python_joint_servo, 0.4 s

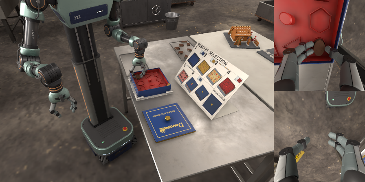R joints -1 27 113 28 -110 -79, 402 -341 154, 0 0 -100, 0 100 0, 50, tips 0 -34 145, 12 33 146, -12 33 146. L joints -24 -4 119 2 -97 66, 279 199 55, -3 -10 -99, -38 -92 11, 30, tips 0 24 145, 12 -23 146, -12 -24 146. Torso joints 905. Base. Camera 1137 -426 822, -62 44 -65, 60 80 -4
right.servo_j([-0.009, 0.467, 1.964, 0.497, -1.912, -1.387])
right.gripper.move(0.050)
right.move_thumb(0.000, -0.034, 0.145)
right.move_index(0.012, 0.033, 0.146)
right.move_middle(-0.012, 0.033, 0.146)
left.servo_j([-0.417, -0.072, 2.075, 0.036, -1.689, 1.157])
left.gripper.move(0.030)
left.move_thumb(0.000, 0.024, 0.145)
left.move_index(0.012, -0.023, 0.146)
left.move_middle(-0.012, -0.024, 0.146)
torso.move(0.905)
base.move(0.000, 0.000, 0.000)

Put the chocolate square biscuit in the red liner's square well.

right.gripper.move(0.049)
left.servo_j([-0.415, -0.071, 2.090, 0.037, -1.706, 1.158])
left.gripper.move(0.039)
left.move_thumb(0.000, 0.028, 0.145)
left.move_index(0.012, -0.028, 0.146)
left.move_middle(-0.012, -0.027, 0.146)
